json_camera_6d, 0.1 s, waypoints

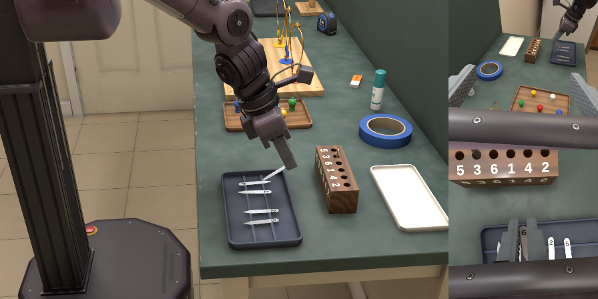R 116 18 954, 43 76 49, 7 51 -86, 8. L 96 -439 1256, 32 72 -61, -95 25 -20, 110. Camera 615, -2 -85 -53
{"right": {"position": [0.116, 0.018, 0.954], "rotation": [0.899, -0.406, -0.162, 0.074, 0.506, -0.859], "gripper": 0.008}, "left": {"position": [0.096, -0.439, 1.256], "rotation": [-0.010, -0.646, -0.764, -0.948, 0.250, -0.198], "gripper": 0.110}}

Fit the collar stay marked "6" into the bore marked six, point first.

{"right": {"position": [0.135, -0.009, 0.949], "rotation": [0.731, -0.608, -0.310, 0.056, 0.506, -0.861], "gripper": 0.007}, "left": {"position": [0.096, -0.439, 1.256], "rotation": [-0.012, -0.646, -0.763, -0.947, 0.251, -0.198], "gripper": 0.110}}
